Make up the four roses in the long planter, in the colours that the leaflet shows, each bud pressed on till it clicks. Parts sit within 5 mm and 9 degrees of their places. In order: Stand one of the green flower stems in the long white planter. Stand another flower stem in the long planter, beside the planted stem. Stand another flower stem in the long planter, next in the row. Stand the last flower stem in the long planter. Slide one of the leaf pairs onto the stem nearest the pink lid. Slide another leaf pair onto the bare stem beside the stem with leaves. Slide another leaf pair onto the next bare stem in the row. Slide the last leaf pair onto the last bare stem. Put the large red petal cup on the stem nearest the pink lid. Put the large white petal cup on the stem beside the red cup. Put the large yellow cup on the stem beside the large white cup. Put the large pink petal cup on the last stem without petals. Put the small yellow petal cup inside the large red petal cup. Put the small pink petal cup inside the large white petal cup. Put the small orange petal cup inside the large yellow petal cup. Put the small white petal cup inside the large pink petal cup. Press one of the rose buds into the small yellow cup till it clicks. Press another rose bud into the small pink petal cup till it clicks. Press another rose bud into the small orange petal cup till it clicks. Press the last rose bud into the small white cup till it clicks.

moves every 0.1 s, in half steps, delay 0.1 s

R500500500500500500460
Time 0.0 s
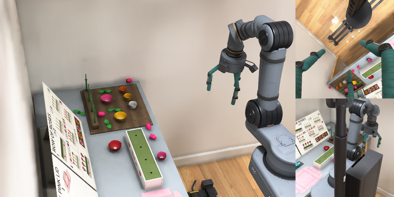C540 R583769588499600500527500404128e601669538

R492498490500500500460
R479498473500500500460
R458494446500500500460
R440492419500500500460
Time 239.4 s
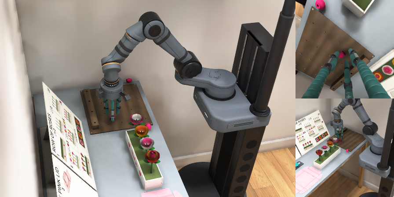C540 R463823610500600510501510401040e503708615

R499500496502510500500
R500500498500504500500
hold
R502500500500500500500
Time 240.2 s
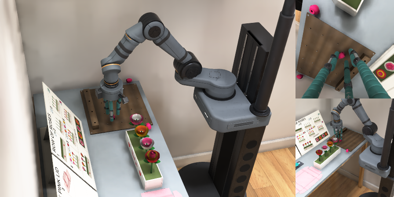C540 R463823609501599510497510401040e503708614

R495528505500502500500
R495534505
R497530503
R502524502
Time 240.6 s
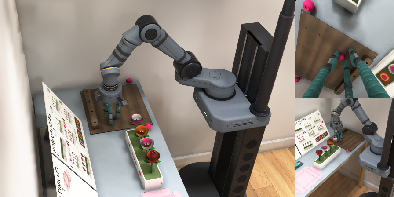C540 R462830610501599511496511401040e499712614

R500516502
R500508500
R500502500
hold
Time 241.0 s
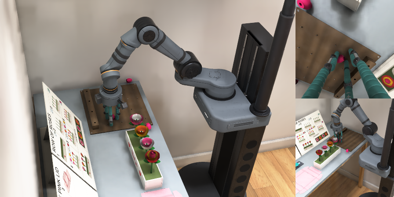C540 R462832610501599510496511401040e498713614

R500500500500500500485
hold
hold
hold
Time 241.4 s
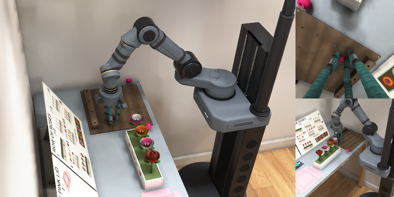C540 R462832610501599510496511401027e498713614

hold
hold
R502484498492500500500
R505468497482500500500
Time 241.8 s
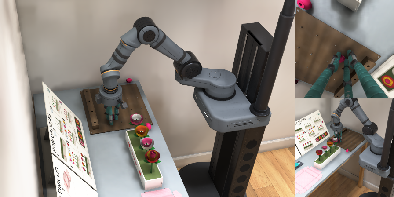C540 R462831610501600508496508400027e498712615

R514474493463500500500
R521488488445500500500
R519494488434500502500e517510618
R517492487432500504500
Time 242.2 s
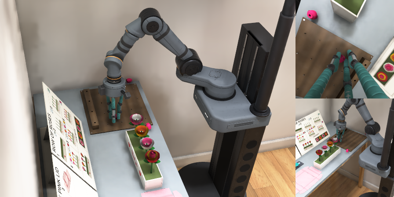C540 R466827607500597474496475403027e503710632

R519490486428500503500
R518488483426500502500
R516488485425502504500
R517486489427502505500
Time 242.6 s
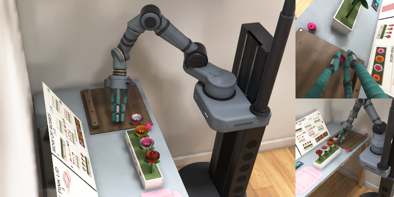C540 R470825604498572431497431428027e501721654

R517486489430502503500
R517486489432502502500
R514492493444502502500
R511500498459502501500
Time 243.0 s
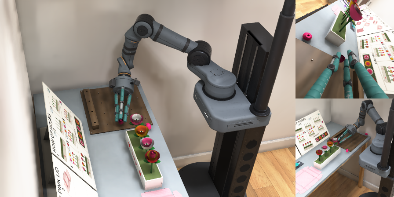C540 R473822603496533406499406467027e495742668

R506508499475500501500
R502514498
R502512498
hold
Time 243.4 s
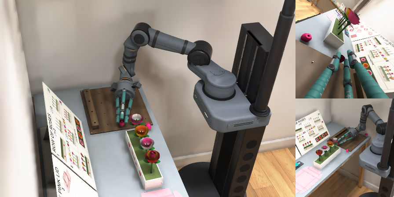C540 R474824602496523403499403477027e493751670

hold
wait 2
R500502500
R500506500498500500500
R498508500
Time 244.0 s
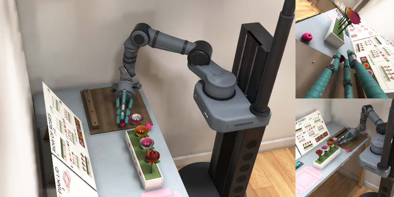C540 R474825602496523403499403477027e493752670

R498508500
R500508500
R502510500
R500510500
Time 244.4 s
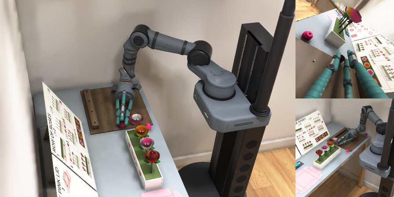C540 R474827602496522403499402478027e493754671

R500508500
R500500500
hold
hold
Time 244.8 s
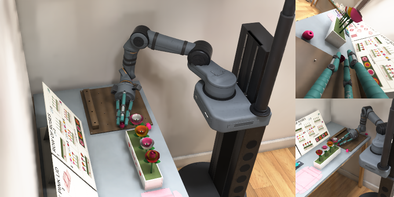C540 R474827602496522402499402478027e493754671

hold
hold
hold
R500500500500500500513
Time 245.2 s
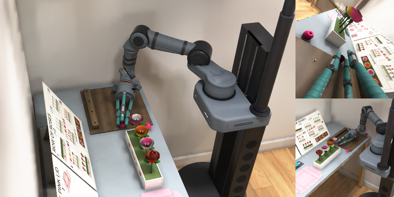C540 R474827602496522403499402478027e493754671

hold
hold
hold
hold
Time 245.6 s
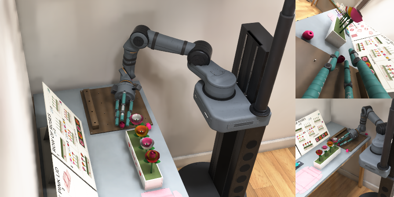C540 R474827602496522403499402478040e493754671

hold
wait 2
R500484500504500501500
R500468500512498503496
R500472498532494505500
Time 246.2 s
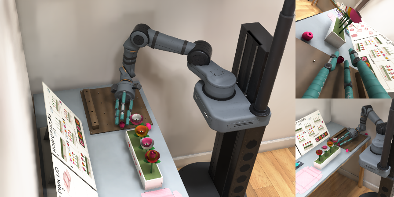C540 R474824602496526403500403474040e494748670

R501486496552488505500
R501496494566486506500
R501500496570486507500
R500502498570484509500
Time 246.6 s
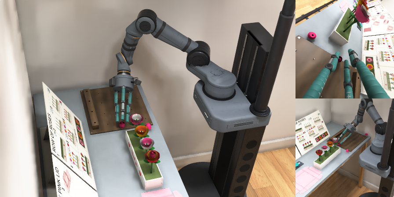C540 R475822602502565424507424436036e501722656

R498502500572484509500
R498500502572486507500
R496496501570486507500
R494496501564486508500
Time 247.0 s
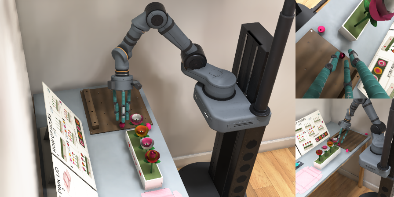C540 R475821602503594465519465408036e509707635

R494498501558488508500
R496504501544492505500
R498508502530494504500
R500514502518496502500
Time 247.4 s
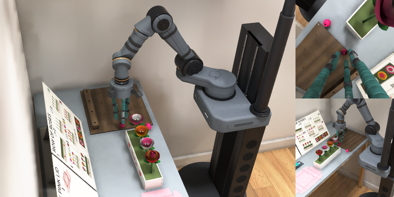C540 R474822602500600496526496404036e510704619

R500514502
R500510500
R500504500502500500500
hold
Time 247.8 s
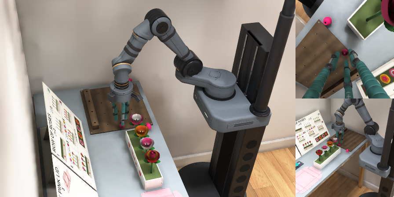C540 R474824602500600500527500404036e509705617

hold
hold
R504510499
R507518495
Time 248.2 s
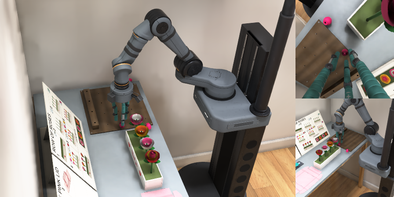C540 R474825602500600500527500404036e509705616

R507520497
R502514498
R500508500
hold
